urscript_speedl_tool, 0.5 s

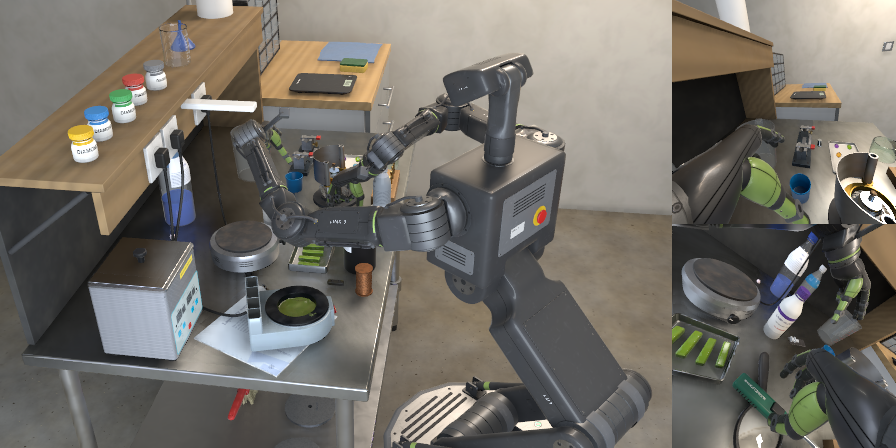R 3 1001 1701, -4 100 0, -88 -4 47, 28, tips 13 15 125, 21 82 126, 5 33 82, -12 82 122, -21 38 54. L -169 905 1879, 46 79 40, 35 25 -90, 96, tips 15 12 123, 23 -105 124, 6 -107 125, -10 -41 66, -21 -39 60. Base. Camera 1873, -1 52 85, 100 2 0

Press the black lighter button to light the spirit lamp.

speedl(in_tool([0.002, 0.000, 0.003, 0.01, -0.01, 0.03]), a=5) # right
rq_move(181) # right
set_thumb([0.000, 0.000, 0.000]) # right
set_index([0.000, 0.000, 0.000]) # right
set_middle([0.000, 0.000, 0.000]) # right
set_ring([0.000, 0.000, 0.000]) # right
set_little([0.000, 0.000, 0.000]) # right
speedl(in_tool([0.000, 0.000, 0.000, 0.00, 0.00, 0.00]), a=5) # left
rq_move(0) # left
set_thumb([0.000, 0.000, 0.000]) # left
set_index([0.000, 0.000, 0.000]) # left
set_middle([0.000, 0.000, 0.000]) # left
set_ring([0.000, 0.000, 0.000]) # left
set_little([0.000, 0.000, 0.000]) # left
set_base([0.000, 0.000, 0.000])
